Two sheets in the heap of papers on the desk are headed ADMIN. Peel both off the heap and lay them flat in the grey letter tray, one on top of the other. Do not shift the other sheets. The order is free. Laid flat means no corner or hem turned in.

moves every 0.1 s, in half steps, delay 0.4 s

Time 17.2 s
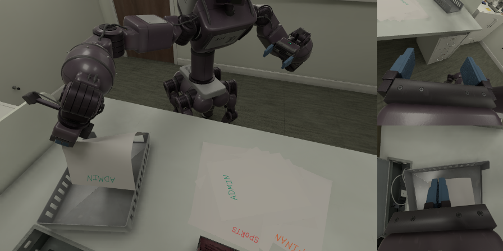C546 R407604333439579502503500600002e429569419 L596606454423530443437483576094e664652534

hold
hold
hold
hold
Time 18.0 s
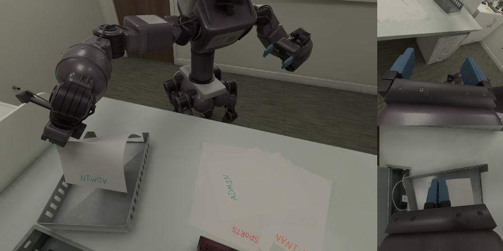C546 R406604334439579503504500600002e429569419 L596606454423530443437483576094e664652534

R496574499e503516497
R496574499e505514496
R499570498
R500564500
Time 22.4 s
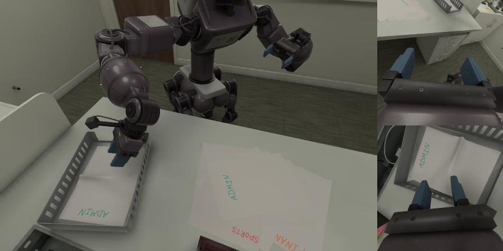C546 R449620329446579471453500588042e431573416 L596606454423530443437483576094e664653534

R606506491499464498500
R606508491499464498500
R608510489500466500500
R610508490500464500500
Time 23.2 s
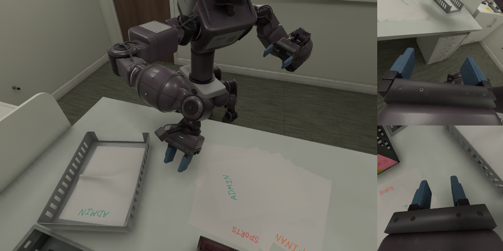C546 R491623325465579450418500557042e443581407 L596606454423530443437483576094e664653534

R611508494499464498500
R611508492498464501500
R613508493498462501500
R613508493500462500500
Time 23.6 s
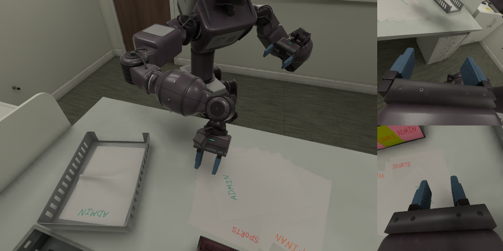C546 R514625323479579442406500533042e454585401 L596606454423530443437483576094e664653534

R613508493499464498500e570510484
R607508493499466498500
R566504496500478500500
R523502499
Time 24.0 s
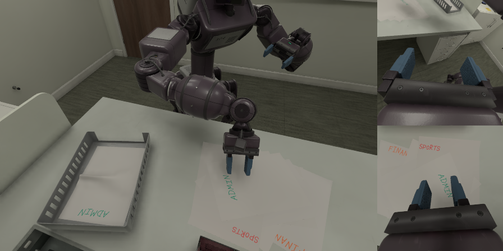C546 R538627321495579439400500507042e467590396 L596606454423530443437483576094e664653534

hold
L500500500
hold
hold
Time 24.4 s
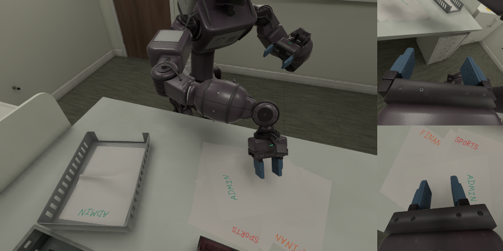C546 R558628320509579439401500485042e480592394 L596606454423530443437483576094e664653534

hold
R497500499
hold
hold
hold
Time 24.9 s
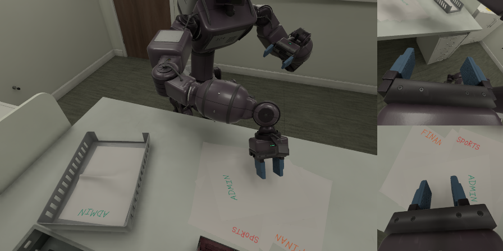C546 R558628320510579439401500484042e480592394 L596606454423530443437483576094e664653534

R502522479
R503546457
R504560448500498500500
R505554450
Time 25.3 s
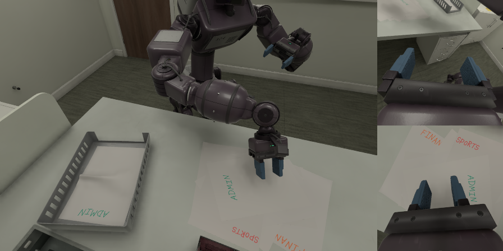C546 R558628320509579439401500484042e480592394 L596606454423530443437483576094e664653534

R503548457
R504550465
R503550478
R501544491
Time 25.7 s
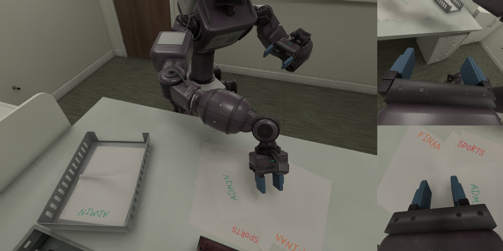C546 R559637311510579440401500483042e485596393 L596606454423530443437483576094e664653534

R499532498
R500526500
R502522499
R500518500
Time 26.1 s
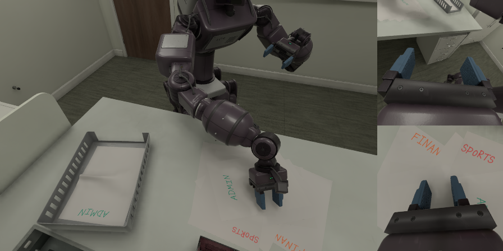C546 R559648305510579440401500483042e493602394 L596606454423530443437483576094e664653534

R498510501
hold
R499508498
hold
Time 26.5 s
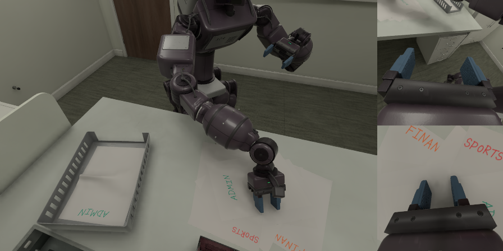C546 R559652305510579439401500483042e494604395 L596606454423530443437483576094e664652534

hold
R499508498500502500494
hold
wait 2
R500508500502500499494
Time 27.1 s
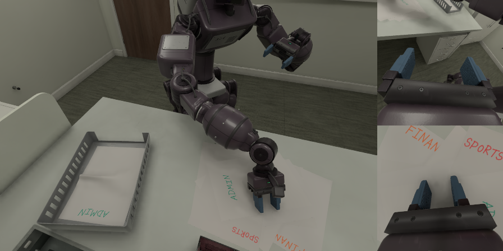C546 R559652305510579439401500483042e494604395 L596606454423530443437483576094e664653534

hold
R500508500500500500494
hold
R503508501502498499494
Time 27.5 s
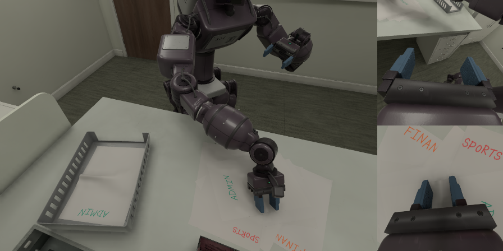C546 R559652305510578439401500484037e495604395 L596606454423530443437483576094e664653534

hold
R500508500502500499494
hold
R500508500500500500495
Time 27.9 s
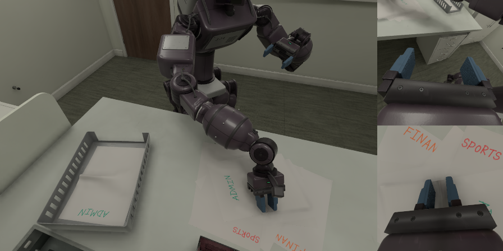C546 R559652305509578439401499484026e494604395 L596606454423530443437483576094e664653534

hold
R502508499500500500497
hold
R500508500502500499497
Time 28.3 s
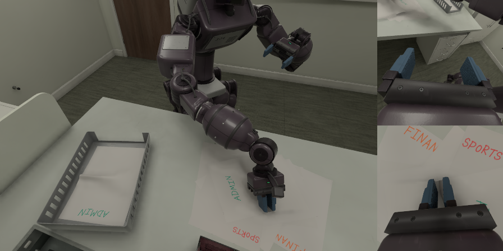C546 R559652305510579439401500484015e494604395 L596606454423530443437483576094e664653534

hold
R497508499
hold
hold
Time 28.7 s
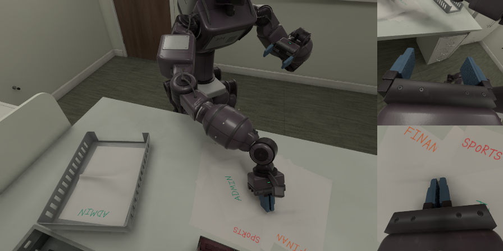C546 R560652305510578439401500484002e494604395 L596606454423530443437483576094e664653534

R497508499501500502504
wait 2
R498498501
R498484501
R497466499
R497450499
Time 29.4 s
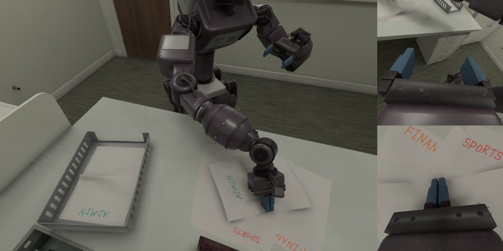C546 R559652305510579439401500483002e494604395 L596606454423530443437483576094e664653534

R492444502500504500500
R482442504500508500500
R473434502500510500500
R466430505500512500500
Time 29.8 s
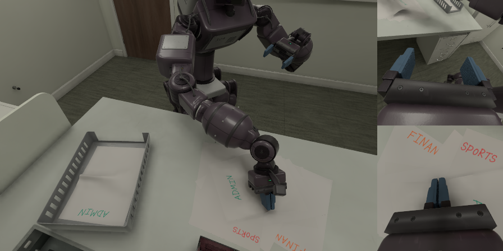C546 R559648305510579439401500484002e493603394 L596606454423530443437483576094e664653534

R460428507500514500500
R454426506502516499500
R448424508502518499500
R442424510501520502500e463456503
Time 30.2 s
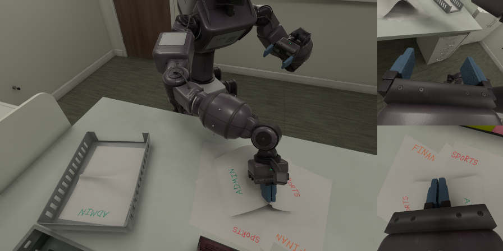C546 R555634306507579438401500489002e489597393 L596606454423530443437483576094e664653534

R433430509501524502500
R423436510500526500500
R412450514502530499500
R404458514500532500500
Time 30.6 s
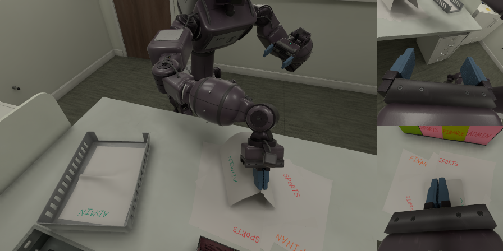C546 R545618307500579438400500501002e481589393 L596606454423530443437483576094e664653534

R399468518500534500500
R394478517500534500500
R392490518503534501500
R392498518503534501500
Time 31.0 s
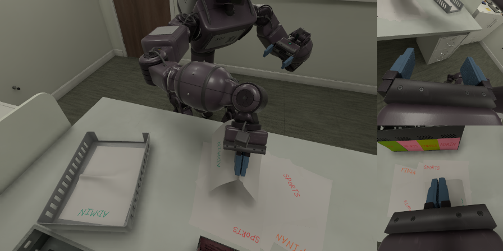C546 R528606310487579440402500521002e471582395 L596606454423530443437483576094e664652534

R392500518500534500500
R392502518500534500500
R393504520500534500500
R395504519502534499500
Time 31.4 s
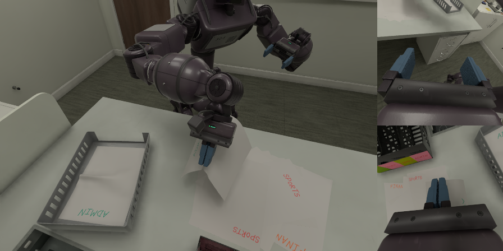C546 R503602314471579446411500546002e456577400 L596606454423530443437483576094e664652534

R395502519502534499500
R397502518500532500500e462478525
R397504520501532502500
R399502520500532500500
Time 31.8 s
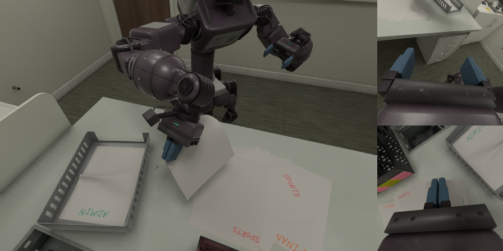C546 R481602318459579454425500567002e445575406 L596606454423530443437483576094e664652534

R399502520500532500500
R399502518500532500500
R399502520502532499500
R399502520500532500500
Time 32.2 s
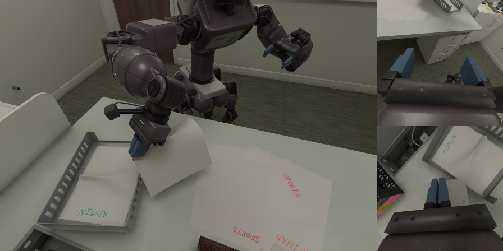C546 R462603322451579464441500580002e438572411 L596606454423530443437483576094e664653534

R401502519500532500500
R403502519500532500500
R403504519500532500500
R404502520500532500500
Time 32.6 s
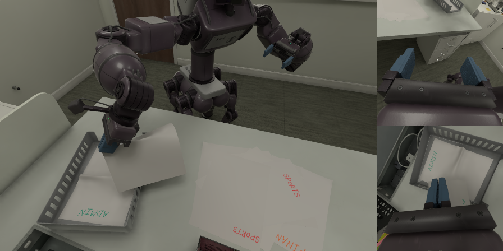C546 R438603326443579478464500593002e431569417 L596606454423530443437483576094e664653534

R406500520500530500500
R407502519500530500500
R433502513501522502500
R470500505
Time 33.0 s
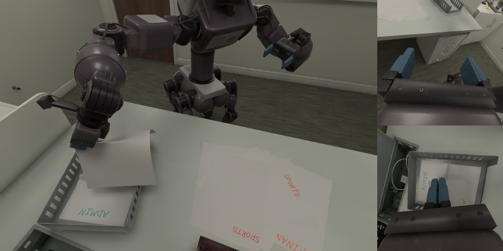C546 R420604330440579490483500599002e429568419 L596606454423530443437483576094e664653534

hold
hold
hold
hold
